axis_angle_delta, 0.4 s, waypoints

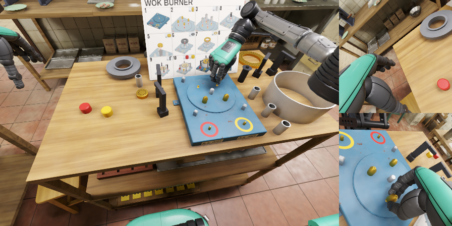R 565 -289 67, -2 0 -100, -50 86 1, 9, tips 15 32 124, 23 57 126, 6 56 125, -10 43 56, -22 42 51. L 542 298 178, 0 0 -100, -100 -2 0, 96, tips 15 12 123, 21 -106 124, 4 -106 125, -13 -107 122, -28 -104 102. Base. Head -10 42. Camera 148 -14 422, 61 -13 -78, -17 -99 3

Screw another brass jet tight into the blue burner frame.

right position: 0.0 0.0 -1.0; rotation: 0.06 -0.30 -0.95 0.7; gripper: 0.0; thumb: 0.2 2.0 -0.7; index: -0.2 -1.2 -0.4; middle: -0.1 -0.9 -0.4; ring: 0.0 0.0 0.0; little: 0.0 0.0 0.0
left position: 0.0 0.0 0.0; rotation: 0.12 0.02 -0.99 0.9
base: 0.0 -0.1 0.0
